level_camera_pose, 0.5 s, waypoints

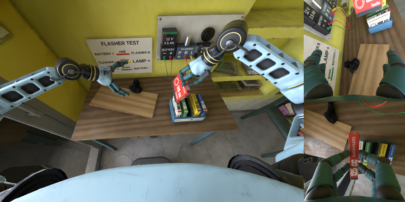R 160 346 340, -29 94 15, 95 27 16, 15, tips 18 -16 129, 19 15 130, -19 15 130, -19 -16 130. L -133 363 373, 68 61 40, 6 50 -86, 112, tips 19 79 124, 19 -78 123, -19 -79 123, -19 79 123. Base. Head -4 56. Camera 618, 0 83 55, 100 0 0
R540586335471594515595527516015t500500500i500500500m500500500r500500500 L467591343568561540506550414112t500500500i500500500m500500500r500500500 B500500500 E500500

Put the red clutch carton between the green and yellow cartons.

R555591330499600501600501506000t500523488i500464477m500466478r500537476 E500499
